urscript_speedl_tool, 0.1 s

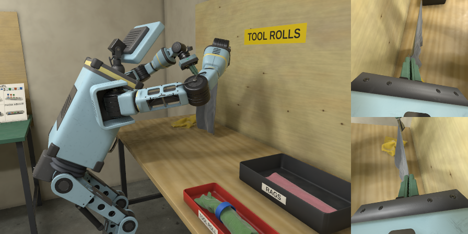R 210 150 1471, 1 73 68, 86 -35 36, 2. L 124 155 1685, 49 74 -47, -87 34 -36, 2. Base. Camera 501, -1 24 97, 100 2 0

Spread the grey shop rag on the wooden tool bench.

speedl(in_tool([-0.016, 0.064, 0.026, -0.07, -0.06, -0.04]), a=5) # right
rq_move(250) # right
speedl(in_tool([-0.014, -0.062, 0.019, 0.03, -0.07, 0.05]), a=5) # left
rq_move(250) # left
set_base([0.000, 0.000, 0.00])
